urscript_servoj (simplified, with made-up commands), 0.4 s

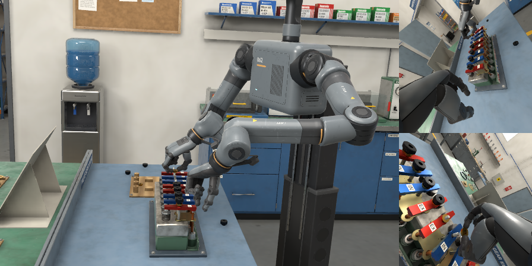R joints 15 30 -62 114 -16 -94 66, 453 -87 182, 4 -28 -96, 100 -7 6, 7, tips 17 29 108, 25 61 109, 6 44 67, -13 41 60. L joints 15 65 -24 103 90 -58 -60, 539 300 217, 17 4 -98, -25 97 0, 13, tips 16 -26 123, 25 -67 125, 6 -43 74, -13 -40 67. Torso joints 891. Base. Camera 1128 1417 719, -44 -87 -23, -89 45 5
right: servoj([0.2661, 0.5201, -1.0836, 1.9915, -0.2831, -1.6327, 1.1457])
right: rq_move(238)
right: set_thumb([0.017, 0.029, 0.108])
right: set_index([0.025, 0.061, 0.109])
right: set_middle([0.006, 0.044, 0.067])
right: set_ring([-0.013, 0.041, 0.060])
left: servoj([0.2651, 1.1267, -0.4248, 1.8002, 1.5706, -1.0098, -1.0480])
left: rq_move(222)
left: set_thumb([0.016, -0.026, 0.123])
left: set_index([0.025, -0.067, 0.125])
left: set_middle([0.006, -0.043, 0.074])
left: set_ring([-0.013, -0.040, 0.067])
set_torso([0.891])
set_base([0.000, 0.000, 0.0000])

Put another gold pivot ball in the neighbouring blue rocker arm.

right: servoj([0.2623, 0.5207, -1.0860, 1.9837, -0.2868, -1.6220, 1.1510])
right: rq_move(247)
right: set_thumb([0.018, 0.032, 0.106])
right: set_index([0.025, 0.059, 0.108])
right: set_middle([0.006, 0.044, 0.068])
right: set_ring([-0.013, 0.041, 0.061])
left: servoj([0.2651, 1.1266, -0.4245, 1.7986, 1.5720, -1.0102, -1.0497])
left: rq_move(221)
left: set_ring([-0.013, -0.040, 0.066])
set_base([0.000, 0.000, 0.0001])
